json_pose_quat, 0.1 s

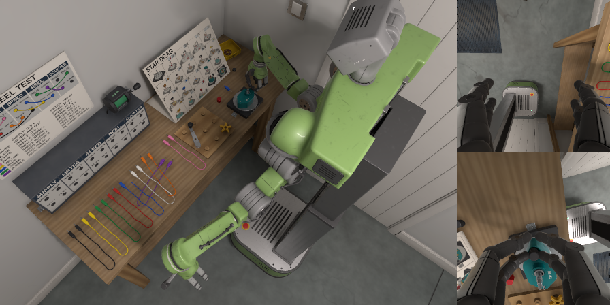R 460 -276 83, 1 0 -100, -98 21 -1, 5, tips 18 -10 145, 18 11 145, -18 15 147, -18 -15 147. L 150 566 152, 1 -1 -100, 100 0 1, 126, tips 18 74 147, 18 -74 147, -18 -74 147, -18 74 147. Base. Camera -26 639 1309, 26 -39 -88, -79 -62 4
{"right": {"position": [0.460, -0.276, 0.083], "rotation": [0.004, -0.627, 0.779, -0.001], "gripper": 0.005, "thumb": [0.018, -0.010, 0.145], "index": [0.018, 0.011, 0.145], "middle": [-0.018, 0.015, 0.147], "ring": [-0.018, -0.015, 0.147]}, "left": {"position": [0.150, 0.566, 0.152], "rotation": [0.005, 0.706, 0.708, 0.001], "gripper": 0.126, "thumb": [0.018, 0.074, 0.147], "index": [0.018, -0.074, 0.147], "middle": [-0.018, -0.074, 0.147], "ring": [-0.018, 0.074, 0.147]}, "base": [0.000, 0.000, 0.000]}

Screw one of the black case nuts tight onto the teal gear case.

{"right": {"position": [0.452, -0.271, 0.083], "rotation": [0.001, -0.404, 0.915, 0.004], "gripper": 0.000, "thumb": [0.018, 0.001, 0.139], "index": [0.018, -0.005, 0.137], "middle": [-0.018, -0.007, 0.137], "ring": [-0.018, 0.007, 0.137]}, "left": {"position": [0.151, 0.567, 0.152]}}
